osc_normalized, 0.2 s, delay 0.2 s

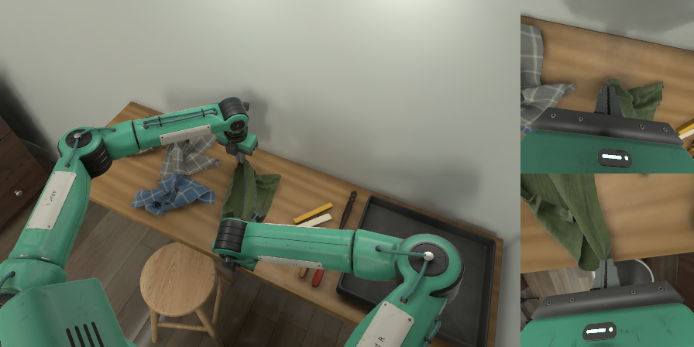R 447 25 37, 17 8 -98, 2 -100 -8, 2. L 742 177 53, 11 -1 -99, 0 -100 1, 2. Base. Camera 133 -191 927, 53 26 -80, 44 -90 0

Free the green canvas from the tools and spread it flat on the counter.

[0.000, 0.000, 0.000, 0.000, 0.000, 0.000, 1.00, 0.002, -0.001, -0.001, 0.000, 0.000, 0.000, 1.00, 0.000, 0.000, 0.000]
